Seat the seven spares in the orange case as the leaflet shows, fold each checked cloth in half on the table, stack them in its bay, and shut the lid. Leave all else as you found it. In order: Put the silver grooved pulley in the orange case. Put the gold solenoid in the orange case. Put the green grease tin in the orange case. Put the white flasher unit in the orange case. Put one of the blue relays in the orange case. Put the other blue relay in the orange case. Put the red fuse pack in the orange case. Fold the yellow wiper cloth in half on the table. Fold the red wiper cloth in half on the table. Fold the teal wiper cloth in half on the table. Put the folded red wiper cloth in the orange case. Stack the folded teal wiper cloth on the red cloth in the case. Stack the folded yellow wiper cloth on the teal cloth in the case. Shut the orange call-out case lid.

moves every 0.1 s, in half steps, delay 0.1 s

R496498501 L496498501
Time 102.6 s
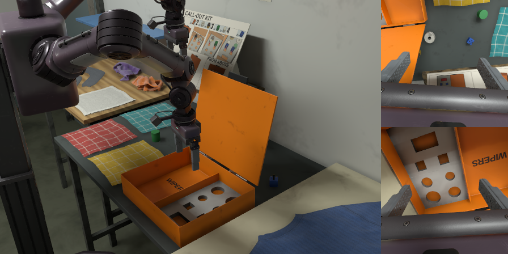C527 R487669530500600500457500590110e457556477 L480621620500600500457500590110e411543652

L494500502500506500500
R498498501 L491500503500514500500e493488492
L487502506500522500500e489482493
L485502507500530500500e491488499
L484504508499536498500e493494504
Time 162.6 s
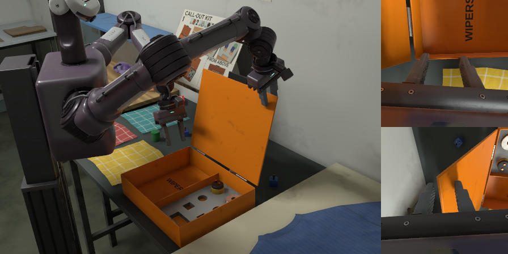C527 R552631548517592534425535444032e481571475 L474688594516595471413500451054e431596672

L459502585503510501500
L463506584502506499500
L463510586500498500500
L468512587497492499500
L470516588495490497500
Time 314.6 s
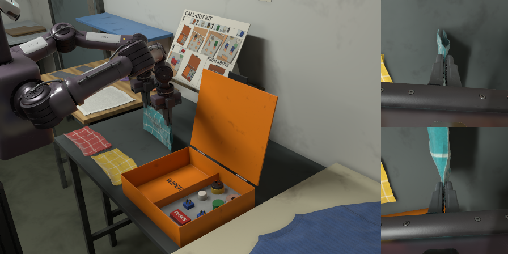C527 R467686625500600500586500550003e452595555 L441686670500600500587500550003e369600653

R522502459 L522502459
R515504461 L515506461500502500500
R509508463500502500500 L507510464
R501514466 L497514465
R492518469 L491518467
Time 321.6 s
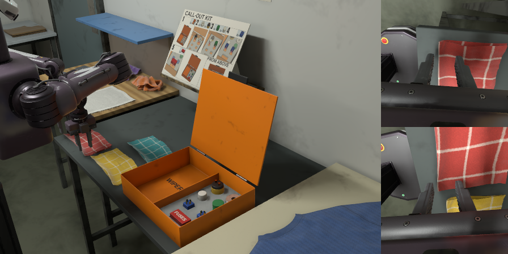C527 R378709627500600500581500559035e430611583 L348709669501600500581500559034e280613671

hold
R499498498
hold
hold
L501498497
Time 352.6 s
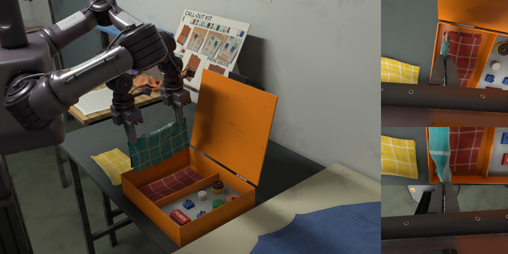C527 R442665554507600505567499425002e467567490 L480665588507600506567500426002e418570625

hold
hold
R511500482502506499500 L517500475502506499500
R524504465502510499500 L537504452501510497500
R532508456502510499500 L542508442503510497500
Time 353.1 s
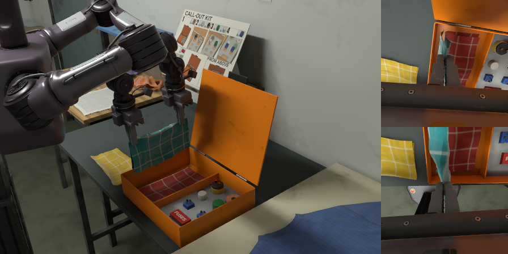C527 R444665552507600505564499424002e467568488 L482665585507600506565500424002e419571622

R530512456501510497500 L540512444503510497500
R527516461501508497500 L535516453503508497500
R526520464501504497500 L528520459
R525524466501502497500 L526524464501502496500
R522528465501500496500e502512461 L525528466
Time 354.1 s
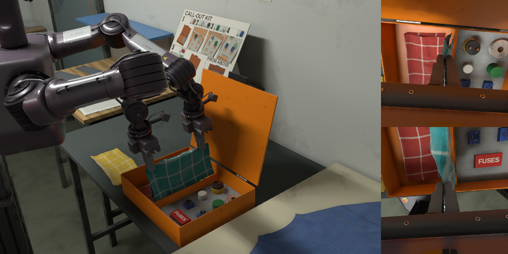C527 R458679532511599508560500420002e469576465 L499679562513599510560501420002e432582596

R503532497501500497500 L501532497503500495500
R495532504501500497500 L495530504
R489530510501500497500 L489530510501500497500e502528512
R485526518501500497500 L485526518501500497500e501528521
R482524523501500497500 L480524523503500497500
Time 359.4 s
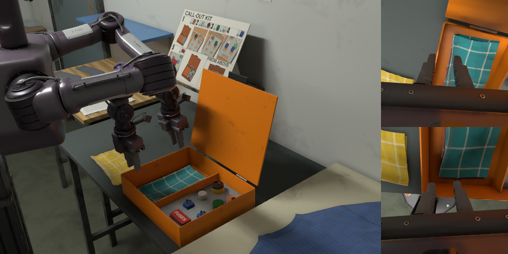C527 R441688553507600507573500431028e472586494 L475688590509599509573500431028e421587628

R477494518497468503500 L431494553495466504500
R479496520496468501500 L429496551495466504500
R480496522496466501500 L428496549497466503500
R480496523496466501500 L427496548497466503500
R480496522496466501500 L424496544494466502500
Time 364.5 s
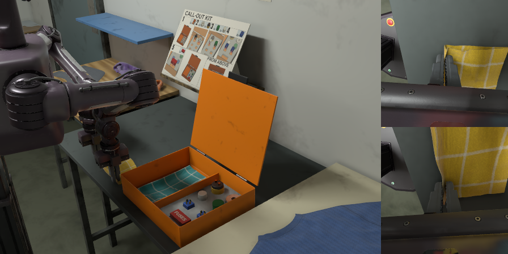C527 R418715574500600501585500552005e459607525 L393716616500600501585500553002e350604661

R511502501 L506492504500502500500
R516494505e504510492 L513480508
R523486507499502498500e506514487 L516470511500502500500
R523476507 L521466512
R522466509 L521464512
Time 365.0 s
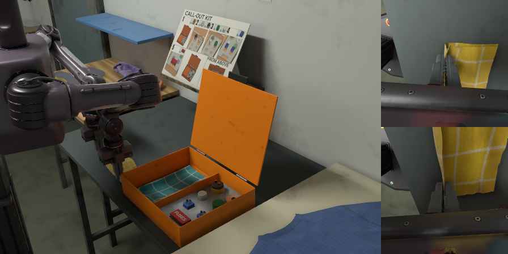C527 R422712576500600500586500552003e460608523 L396711619500600500586500552002e349603661

R523462511 L521464512
R523464511 L522464514500502500500
R523464511500502500500 L524464515
R522462508500504500500e503470501 L526462515500502500500
R521460506500506500500e504470499 L529462511500506500500
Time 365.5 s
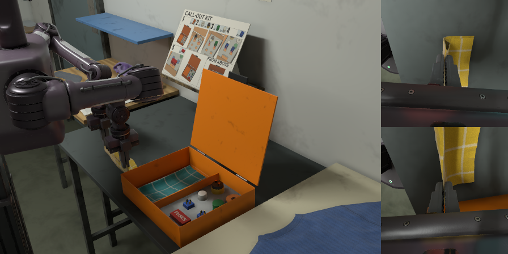C527 R429703580500600500586500551003e461603521 L403702623500600500586500551002e348600661

R518458504500510500500e503474497 L532458513500510500500e509500501
R515456501500512500500e504472494 L534454514500512500500e522488503
R515454499499514498500e499466498 L535454511500514500500
R514454497499516498500e501466496 L540452512502516499500
R514452497500518500500e503462491 L539452510502518499500
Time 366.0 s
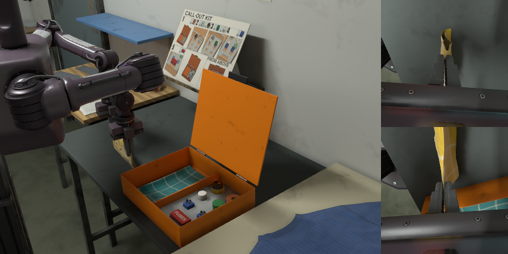C527 R434691581500600500591499541003e463594520 L413690627501600499591500541002e351598661

R511454496500520500500e501458491 L543454509502520499500
R508456491500522500500e499452490 L545458502503522501500
R504458486500524500500e500454487 L546458499503524501500e548472499
R500460481503528501500e504468480 L547460495503528501500e556458496
R497462480503530501500e509480476 L549460490502530499500e556450490
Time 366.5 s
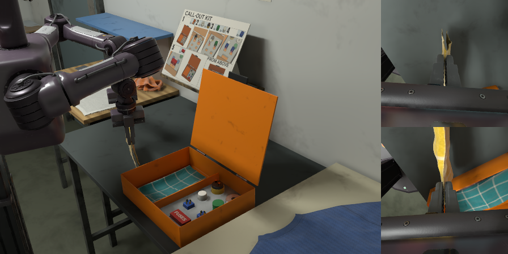C527 R436679579500600501598500521003e463582517 L425678628500600501598500521002e362593661

R497462480502530499500e504476480 L549462488502530499500e556448485
R498462482502530499500e499466484 L550462485502530499500e555448482
R496466482503530501500e501474483 L549464484504532499500e552458480
R497470484503528501500 L545470483504530499500e550464479
R498482488500518500500 L527482487502518499500e531476485
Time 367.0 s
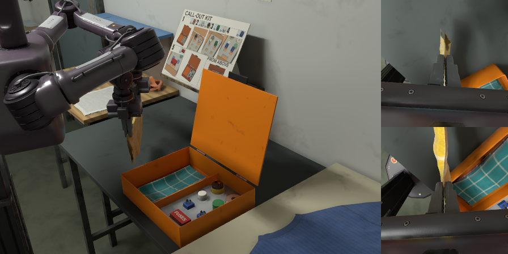C527 R436669575500600503600500493003e464575510 L439668625501600503600500492002e376579657

hold
hold
hold
L499498498
hold
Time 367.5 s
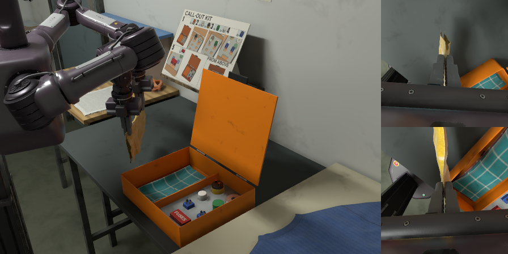C527 R435668574501600503599500488003e464574509 L441667624501600503599499487002e379576656

R500500494
R499500492
hold
hold
hold
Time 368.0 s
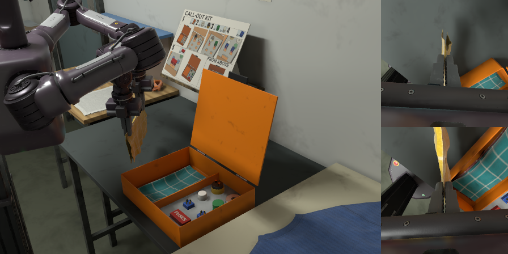C527 R436668574500600503599500488003e465574508 L442667624501600503599500487002e379576656

hold
hold
hold
hold
hold
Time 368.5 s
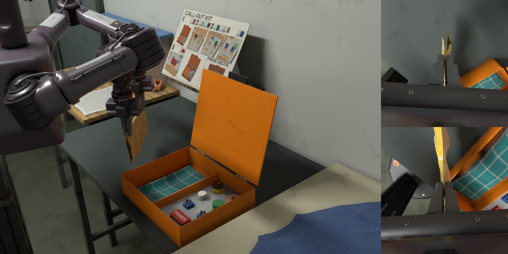C527 R436668574500600503599500488003e465574508 L442667624501600503599500487002e379576656

hold
hold
hold
hold
hold
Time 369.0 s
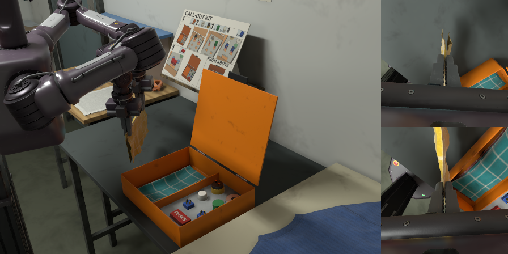C527 R436668574500600503599500488003e465574508 L441667624501600503599500487002e379576656

hold
hold
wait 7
R499496492500508500500 L511500490501506502500
R499492485502514499500e499486490 L525500481501512502500
R499492477502522499500e499476484 L539496470502522499500
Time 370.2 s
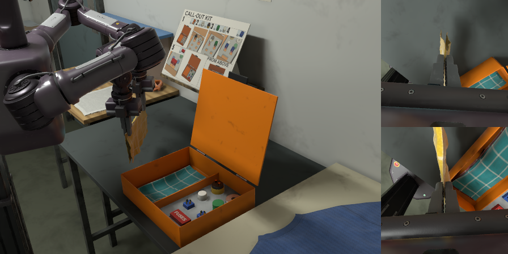C527 R435668573501600503599500484003e465574508 L443667623500600503599500484002e381576655

R497492473502528499500e503486482 L546492461504528499500
R498492475502532499500e505498484 L549492458504532499500
R501492477502532499500 L549494458502532499500
R500492481502532499500 L549492456502532499500
R500494481502532499500e500490487 L548492454501530497500
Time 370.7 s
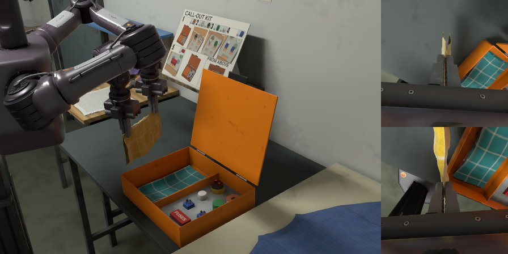C527 R436666567502600505591500458003e465571503 L456666613501600505591501458002e395573648

R502494480502530499500e494476487 L547494453501530497500
R502492480502530499500e497484486 L547492453501530497500
R506494479502528499500 L547492451501528497500
R513498475502524499500 L545496447501526497500
R519500468501520497500 L545500445503522497500
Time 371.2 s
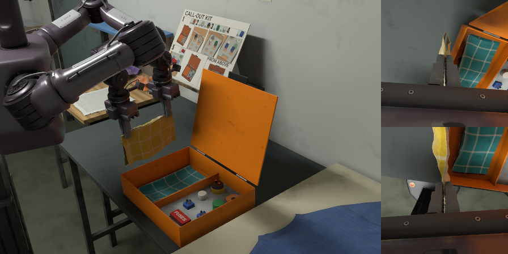C527 R437664562505600505575500434003e466568499 L470664600504600505576500435002e408570637

R523502463501518497500 L544502443503518497500
R526502458501516497500 L544502441503514497500
R528504457501514497500 L544502441503512497500
R530504456501512497500 L542504442503512497500e540504436
R530506458501510497500 L540506444503512497500
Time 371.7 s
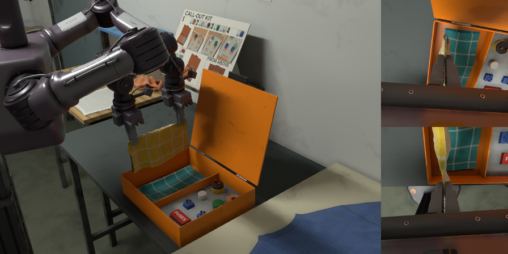C527 R444665552508600506564500423003e468569488 L482665584507599507565501424002e420571623

R528510459501508497500 L538510449503508495500
R527516461501506497500 L535516453501506496500
R525522462501504497500e502510455 L530520458501504497500
R526524464501502497500 L527524461501502497500
R526526464501500497500 L526526464503500495500
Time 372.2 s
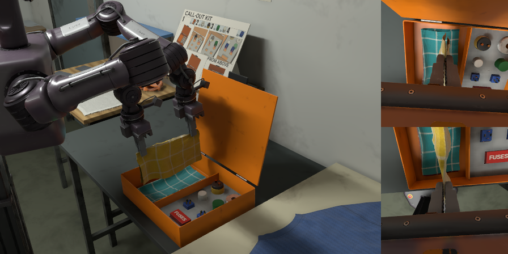C527 R453670540510599507560500420003e469571474 L492670570510599508560501420002e428575607

R523528467501500497500e504530456 L523528467
R520528470501500497500e504534461 L520530472501500496500
R515532476501500497500e502528470 L516532478503500495500
R512534485501500497500e503522482 L510532486
R506532492501500497500 L506532492503502495500
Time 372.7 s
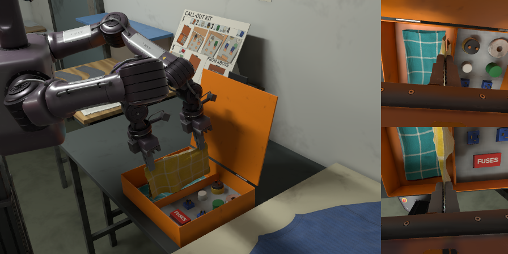C527 R459679532512599508560500420003e469578463 L498679562513599511560500420002e432582596

R498532501501500497500 L498532501
R491530509503500497500 L491530509503500497500
R486528515 L486528515
R483526518501502497500 L481526519501500497500
R480524523501502497500 L480526523503500495500
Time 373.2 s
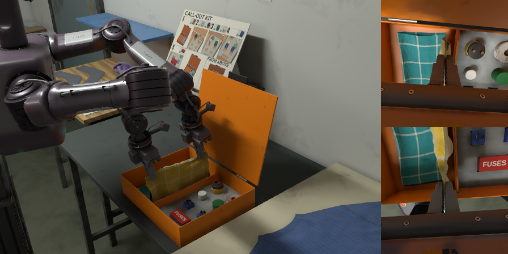C527 R458687534514599510560500420003e471584465 L497687563516598512560501420002e433587595

R479524524501500497500 L479526526
R479524524501500497500 L479524524501500497500
R480524523501500497500 L480522523503500497500
R480524523501500497500 L480524523503500497500
R478524522501500497500 L480524523501500497500
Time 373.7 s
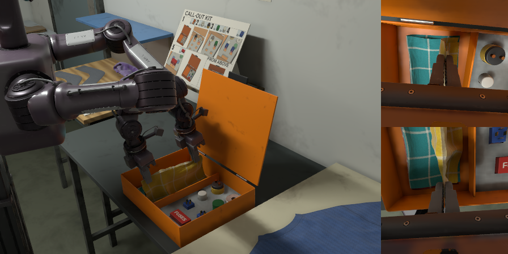C527 R453695540516598511559500420003e473589476 L493694570519597515560500420002e432589602

R479522524 L481524525501500497500e496502514
R479522524502500499500 L479524524501500497500e496504514
R480522522e498516532 L480522523501500497500e496522525
R480522522 L482522523e494530527
R480522523 L480522523501500497500e495526523
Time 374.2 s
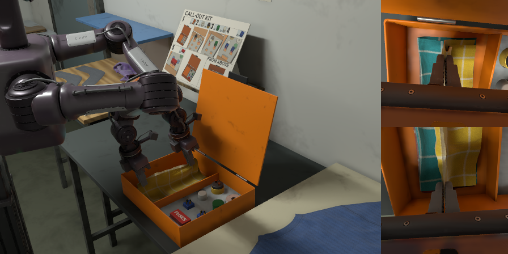C527 R448701546517598512559500420003e473595486 L488701576521597516560500420002e431591608

R480524522 L480522523
R482522521 L482520523e493522523
R481520519 L482522521
R484516516 L485516518502500499500e492522520
R489512512 L489510512
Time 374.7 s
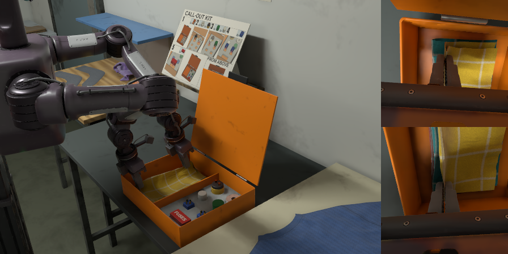C527 R444708552517598512559500420003e472600495 L483708582521596516560500420002e428596615

L495506504
hold
L497498499
R497498499
hold
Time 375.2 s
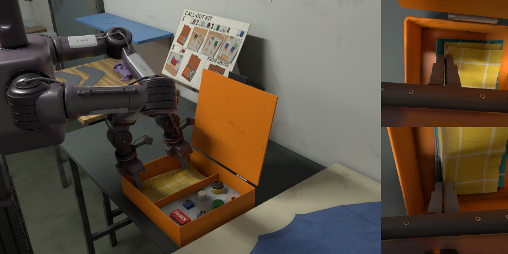C527 R443709553517598512559500420003e472602497 L482709583521596517560501420002e428598617

hold
R496498501
R497498503 L499498503
hold
hold
hold
